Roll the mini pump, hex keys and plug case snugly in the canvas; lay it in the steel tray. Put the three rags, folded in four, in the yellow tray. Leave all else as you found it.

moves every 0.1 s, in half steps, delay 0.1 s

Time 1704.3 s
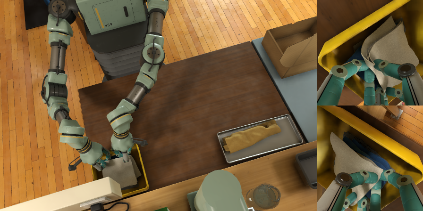C565 R422774308527592473481533593015t500506636i505520647m493519648e369743380 L441774317490592463533468411007t500516646i508494647m492495646e475720404

Lt500510501
hold
hold
Lt500501500
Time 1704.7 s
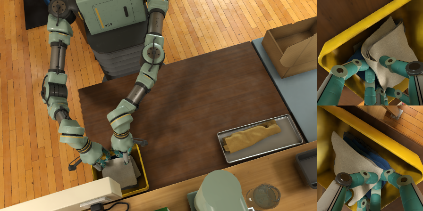C565 R422774308527592473481533593015t500507636i505520647m493519648e369743380 L441774317490592463533468411016t500528647i509495647m492495646e475720404

hold
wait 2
Rt500506495i511493500m490493500
Rt500491502
Ri510493500
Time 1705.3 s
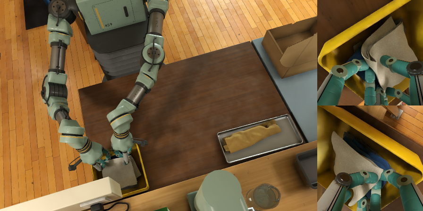C565 R422774308527592473481533593015t500506636i506520647m492519648e369743380 L441774317490592463533468411016t500528647i509495647m492495646e475720404

Rt500490502i506491499m495492498
Rt500488503
Rt500487505m500498499
Rt500489504i501499500
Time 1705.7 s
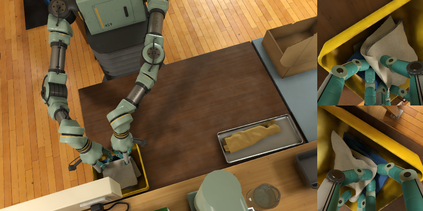C565 R422774308527592473481533593013t500494639i516511646m484510647e369743380 L441774317490592463533468411016t500528647i509495647m492495646e475720404

Rt500493503
Rt500494503
Rt500495503
hold
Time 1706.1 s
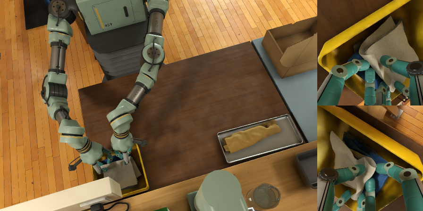C565 R422774308527592473481533593022t500481645i516510646m484510647e369743380 L441774317490592463533468411016t500528647i509495647m492495646e475720404

hold
R499494508 L502494512
R498492514 L499490518
R495488519 L498488524
R496486522 L496486524
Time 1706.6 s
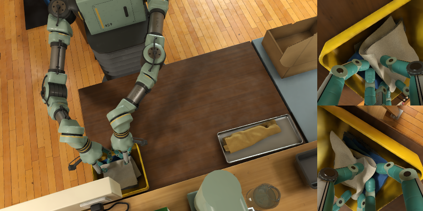C565 R421774308528592473481533593023t500479646i516510646m484510647e369743380 L441774317491592463533468411016t500528647i509495647m492495646e477720404

R497482520 L498482522
R497478516 L499478518
R498474512 L500474514498500500500
R498470510498500500500 L500472512
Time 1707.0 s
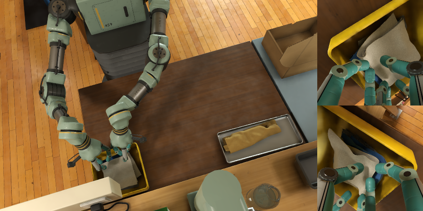C565 R421772311527592473481533592023t500479646i516510646m484510647e366743380 L441772320491592463533467411016t500528647i509495647m492495646e481720404

R500470510 L500470512
R498468510 L500468512498500500500
R500460510498500500500 L500462512
R498452512496500499500 L500454512496500499500
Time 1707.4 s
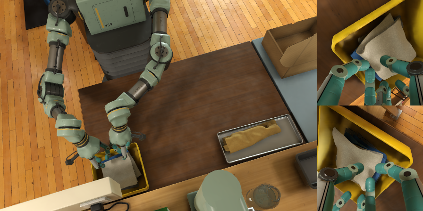C565 R420768312528592472481534592023t500479646i516510646m484510647e365742380 L440768321491592462533466412016t500528647i509495647m492495646e483718404

R498446512 L498446512
R498442514496500499500 L498442514496498499500
R498442512496500499500e499480496 L498442514496498497500e504464501
R500444512496500499500e501478494 L500444512
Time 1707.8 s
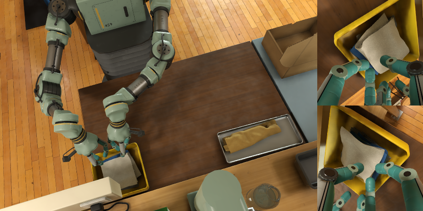C565 R420761313528591470481535592023t500479646i516510646m484510647e363738379 L440761322491591460533465412016t500528647i509495647m492495646e485715404

R500458510 L500458510496500499500
L501474508498500500500
L501488506
hold
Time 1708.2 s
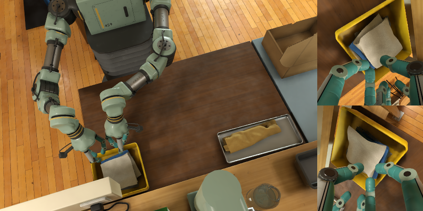C565 R420754314528591469482537591023t500479646i516510646m484510647e363735378 L440754323492591458533463413016t500528647i509495647m492495646e487710404

hold
hold
hold
L502498502
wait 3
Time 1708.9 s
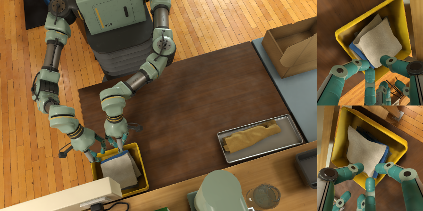C565 R420754314528591469481537591023t500479646i516510646m484510647e363735378 L440754323492591458533463413016t500528647i509495647m492495646e487710404

hold
R488480510496502497500t500492500i509505500m491505500 L510480512498500500500t500499500i515492500m485491500
R475466516494502497500t500484500i516509500m484509500 L519464519494498499500t500508500i522487500m477487500
R462452522492502497500t500477500i522513500m478512500 L528450527492498499500t500516500i527485500m473485500
R458446523492502499500t500474500i524514500m476514500 L531444532492498499500t500523500i527484500m473485500
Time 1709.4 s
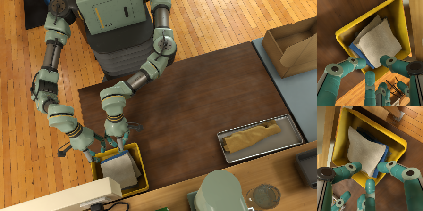C565 R419752315529590468482538591038t500472646i523513646m477513647e361735378 L441752324493590458533462413032t500529647i519489647m482489646e489709404

R457444525492502499500t500473500i525514500m475514500 L533444532492498499500t500526500i526485500m474485500
R458444523492502499500t500473500i525514500m475514500 L535444532492498497500t500524500i526485500m474485500
R456440523490502498500t500473500i522513500m475514499 L536440537490498496500t500527500i525486500m475485500
R455434525488502496500t500480500i516510500m483510500 L537436543488498496500t500522500i518490500m482490500
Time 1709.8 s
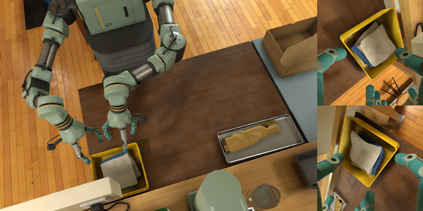C565 R412744318529588463484542589105t500439647i552530647m448530648e353732379 L445744328494588453534458416101t500559647i550471648m450471647e497705406

R457430527487502496500t500491500i512507499m489507499 L541430547488498496500i513493499m487493499
R457428527487502496500t500495499 L542430552487498496500t500506499
R459428528487502496500t500497500 L544430552487498496500t500502499
R457430525487502496500t500498500 L544430552487496496500
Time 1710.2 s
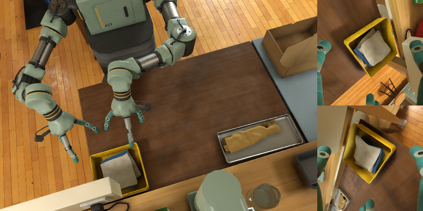C565 R405734321531585457486548586142t500420647i570541647m430541647e345728381 L451734334496585448534452419142t500581647i571460647m429460647e507699409

R457430525487504496500e463474512 L544430550487496496500
R460432524488504498500t500501500e472476510 L540434549488496496500
R470450519492502499500e481482507 L530450538492498499500
R484470513
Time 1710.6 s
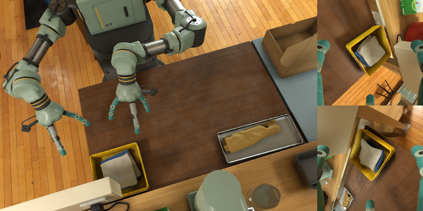C565 R398724324532581451488555583142t500418647i571541646m429541647e338723383 L458724341499581442534445424142t500582646i571459647m429459646e516692413

R495486507498500500500
hold
hold
hold
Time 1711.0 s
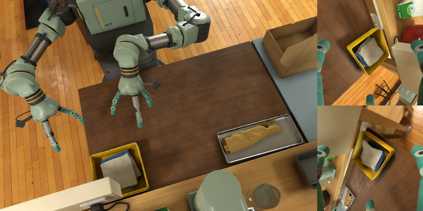C565 R396720325532580449489556582142t500418647i571541646m429541647e336722384 L460720344500580440534444425142t500582646i571459647m429459646e518690415

hold
hold
hold
hold
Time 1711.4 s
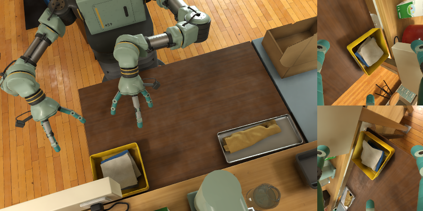C565 R396720325532580449489556582142t500418647i571541646m429541647e336722384 L460720344500580440534444425142t500582646i571459647m429459646e519689415

hold
hold
hold
hold
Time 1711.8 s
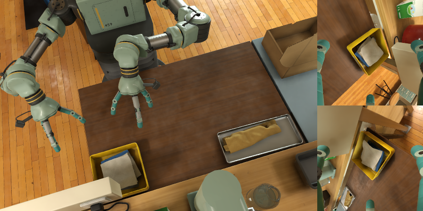C565 R396720325532580449489556582142t500418647i571541646m429541647e336722384 L460720344500580440534444425142t500582646i571459647m429459646e519689415

done
